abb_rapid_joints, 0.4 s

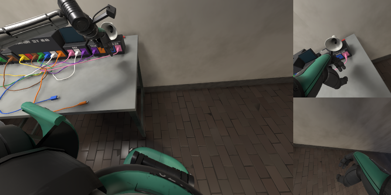R joints 149 84 -83 113 -90 110 -139, 394 -385 360, 1 1 -100, 96 -27 0, 24, tips 15 27 124, 24 66 125, 6 66 125, -10 40 66, -21 39 59. L joints 136 84 -120 118 59 -72 75, 529 388 104, 9 -7 -99, -82 -57 -3, 23, tips 15 -28 124, 24 -66 126, 6 -65 125, -10 -40 66, -21 -39 60. Torso joints 175. Base. Head 21 46. Camera 164 29 383, 48 25 -84, 35 -93 -8
T_ROB_R: MoveAbsJ [149.0,83.8,-83.2,113.0,-90.1,109.5,-139.1], vmax, fine, tool0;
T_ROB_R: g_MoveTo 23.7;
T_ROB_R: Set_thumb [15.2,27.2,124.3];
T_ROB_R: Set_index [23.7,65.5,124.9];
T_ROB_R: Set_middle [6.3,66.3,125.1];
T_ROB_R: Set_ring [-9.8,40.2,66.0];
T_ROB_R: Set_little [-21.3,39.1,59.4];
T_ROB_L: MoveAbsJ [136.0,84.0,-120.5,117.8,59.3,-72.2,75.3], vmax, fine, tool0;
T_ROB_L: g_MoveTo 22.5;
T_ROB_L: Set_thumb [14.8,-28.0,124.4];
T_ROB_L: Set_index [23.5,-65.5,125.6];
T_ROB_L: Set_middle [6.2,-65.4,125.1];
T_ROB_L: Set_ring [-10.3,-40.4,65.9];
T_ROB_L: Set_little [-21.1,-38.9,59.7];
Set_torso [174.5];
Set_base [0.0,0.0,0.0];
Set_head [21.2,45.9];

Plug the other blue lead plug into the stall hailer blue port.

T_ROB_R: g_MoveTo 23.9;
T_ROB_R: Set_thumb [15.2,26.8,124.0];
T_ROB_R: Set_index [23.8,65.9,124.7];
T_ROB_R: Set_middle [6.3,67.0,124.8];
T_ROB_R: Set_ring [-9.8,39.9,65.6];
T_ROB_R: Set_little [-21.0,39.1,59.3];
T_ROB_L: MoveAbsJ [135.4,93.3,-116.7,116.7,75.9,-60.3,35.1], vmax, fine, tool0;
T_ROB_L: g_MoveTo 23.1;
T_ROB_L: Set_thumb [15.1,-27.5,125.0];
T_ROB_L: Set_middle [6.2,-65.6,125.8];
T_ROB_L: Set_ring [-10.4,-39.6,65.5];
T_ROB_L: Set_little [-21.6,-39.3,59.3];
